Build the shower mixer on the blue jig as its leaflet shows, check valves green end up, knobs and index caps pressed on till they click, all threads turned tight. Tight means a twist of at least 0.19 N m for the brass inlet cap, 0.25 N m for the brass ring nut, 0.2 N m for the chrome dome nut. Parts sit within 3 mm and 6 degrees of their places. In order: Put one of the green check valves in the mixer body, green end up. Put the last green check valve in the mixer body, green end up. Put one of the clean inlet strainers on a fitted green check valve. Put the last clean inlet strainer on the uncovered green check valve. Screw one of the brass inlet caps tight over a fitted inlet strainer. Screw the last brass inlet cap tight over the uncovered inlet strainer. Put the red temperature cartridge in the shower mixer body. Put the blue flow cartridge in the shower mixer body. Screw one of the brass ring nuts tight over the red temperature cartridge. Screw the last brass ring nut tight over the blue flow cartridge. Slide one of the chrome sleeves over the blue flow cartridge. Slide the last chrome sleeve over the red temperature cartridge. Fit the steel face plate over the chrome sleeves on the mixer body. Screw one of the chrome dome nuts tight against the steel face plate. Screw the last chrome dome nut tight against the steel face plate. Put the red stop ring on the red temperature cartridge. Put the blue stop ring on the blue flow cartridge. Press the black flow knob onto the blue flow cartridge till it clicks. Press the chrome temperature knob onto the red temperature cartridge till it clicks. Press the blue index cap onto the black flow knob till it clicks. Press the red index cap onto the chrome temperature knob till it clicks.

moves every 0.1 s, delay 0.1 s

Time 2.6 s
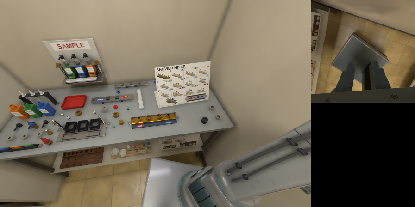C550 R627648268499600501550501414031e568522266 E511550

R510506481500504499500
R505503490500502499500
hold
hold
hold
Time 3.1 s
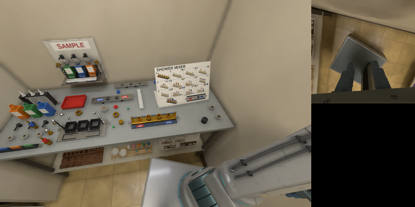C550 R631650261500600500545500411031e575524266 E511550

hold
hold
B500500505
B499500512
B498500522
B497500531
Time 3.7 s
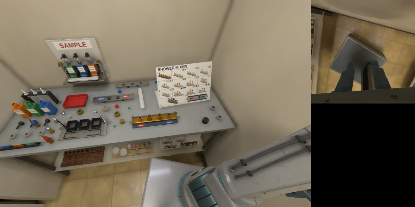C550 R631650261500600500545500411031e575524266 E511550

R500500501 B496500539
B495500546
B495500553
B494500559
B493500565
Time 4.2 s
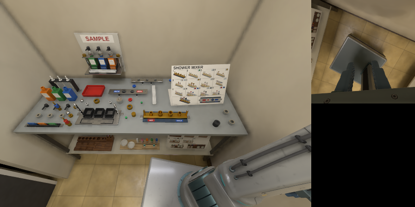C550 R631650261500600500545500411031e575524266 E511550

B493500571
B493499576
R500500501 B492499580
B491499583
B491499585
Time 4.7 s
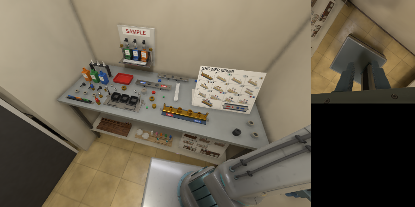C550 R631650261500600500545500411031e575524266 E511550

B492499587
B492499588
B491499588
B491499586
B491499584
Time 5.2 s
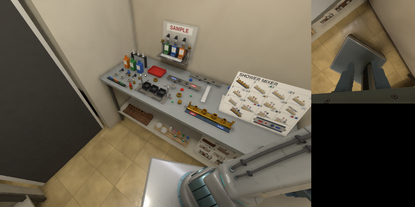C550 R631650261500600500545500411031e575524266 E511550

B492499581
B493499578
B493499573
B493499568
B494499561
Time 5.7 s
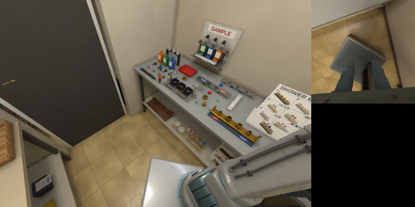C550 R631650261500600500545500411031e575524266 E511550

B495499555
R500500500 B495500548
B496500541
B497500533
B498500526
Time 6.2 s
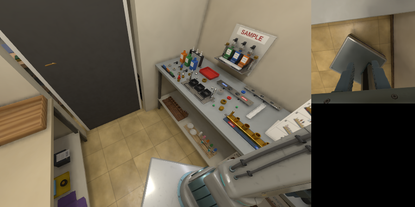C550 R631650261500600500545500411031e575524266 E511550

R500500500 B498500517
R500500499 B499500508
hold
hold
B500500500
